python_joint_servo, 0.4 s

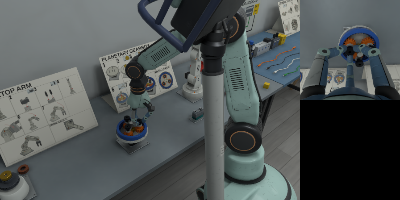R joints -31 3 117 -7 50 -23, 324 196 907, 0 1 -100, 52 85 1, 18, tips 0 -17 146, 14 9 146, -15 9 146. Torso joints 147. Base. Camera -353 646 1586, 65 -49 -58, -61 -79 -1
arm.servo_j([-0.543, 0.046, 2.044, -0.123, 0.873, -0.409])
arm.gripper.move(0.018)
arm.move_thumb(0.000, -0.017, 0.146)
arm.move_index(0.014, 0.009, 0.146)
arm.move_middle(-0.015, 0.009, 0.146)
torso.move(0.147)
base.move(0.000, 0.000, 0.000)

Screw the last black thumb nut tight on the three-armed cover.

arm.servo_j([-0.543, 0.042, 2.047, -0.123, 0.874, 0.440])
arm.gripper.move(0.022)
arm.move_thumb(0.000, 0.012, 0.128)
arm.move_index(-0.021, -0.012, 0.117)
arm.move_middle(0.018, -0.011, 0.119)
